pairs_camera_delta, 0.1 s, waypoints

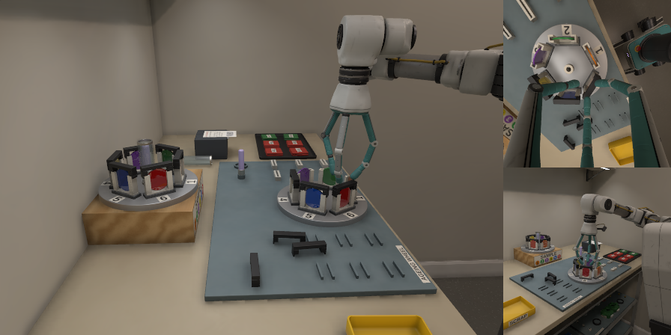R 205 15 776, -1 93 37, 54 32 -78, 36, tips 0 -24 200, 21 13 200, -21 13 200. Base. Camera 414, 0 -93 -37

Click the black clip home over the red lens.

position x=+2 y=+1 z=-3 rotation rx=+0.3 ry=-0.2 rz=+0.4 grip=+1 thumb thumb_x=+0 thumb_y=+0 thumb_z=+0 index index_x=+0 index_y=+1 index_z=+0 middle middle_x=+0 middle_y=+0 middle_z=+0 | base forward=+0 left=+0 turn_left=+0.0
